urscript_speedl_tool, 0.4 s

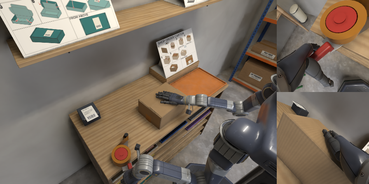R 200 852 726, -36 91 20, -80 -41 44, 30, tips 56 104 74, 27 144 96, 5 154 101, -18 146 97, -40 124 84. L -12 945 303, 32 94 15, 92 -34 17, 96, tips 15 18 120, 21 -112 121, 4 -113 122, -12 -113 118, -29 -110 98. Base. Camera 932, 0 70 71, 100 0 0

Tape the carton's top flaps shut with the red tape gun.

speedl(in_tool([0.000, 0.000, 0.000, 0.00, 0.00, 0.00]), a=5) # right
rq_move(178) # right
set_thumb([-0.002, 0.000, -0.001]) # right
set_index([0.000, -0.003, 0.004]) # right
set_middle([0.000, 0.000, 0.000]) # right
set_ring([0.000, 0.005, 0.001]) # right
set_little([0.000, 0.000, 0.000]) # right
speedl(in_tool([-0.001, 0.001, 0.026, 0.00, 0.00, 0.00]), a=5) # left
rq_move(0) # left
set_thumb([0.000, 0.000, 0.000]) # left
set_index([0.000, 0.000, 0.000]) # left
set_middle([0.000, 0.000, 0.000]) # left
set_ring([0.000, 0.000, 0.000]) # left
set_little([0.000, 0.000, 0.000]) # left
set_base([0.000, 0.000, 0.000])
